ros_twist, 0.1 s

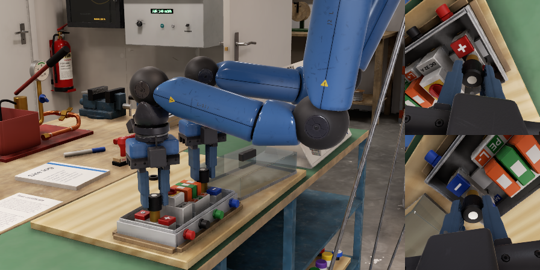R 424 100 100, 0 0 -100, 59 81 0, 28. L 423 289 100, 0 0 -100, 66 75 0, 28. Base. Camera -200 1155 498, 49 -83 -25, -86 -51 -1

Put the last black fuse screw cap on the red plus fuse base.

right_twist: {linear: {x: -0.001, y: -0.008, z: -0.003}, angular: {x: 0.00, y: 0.00, z: 1.39}}
right_gripper: {position: 0.024}
left_twist: {linear: {x: -0.001, y: -0.005, z: -0.002}, angular: {x: 0.00, y: 0.00, z: 1.43}}
left_gripper: {position: 0.024}
cmd_vel: {linear: {x: 0.000, y: 0.000}, angular: {z: 0.00}}
